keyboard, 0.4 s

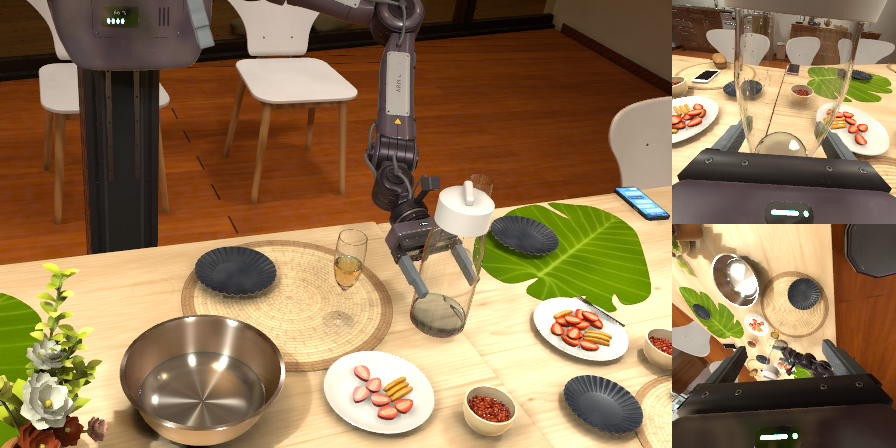R -145 388 1079, 35 91 -23, -17 30 94, 108. L 281 717 985, 45 33 -83, -88 0 -47, 94. Camera 813, 7 54 84, 99 -13 0

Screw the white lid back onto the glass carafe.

L> f11 x14
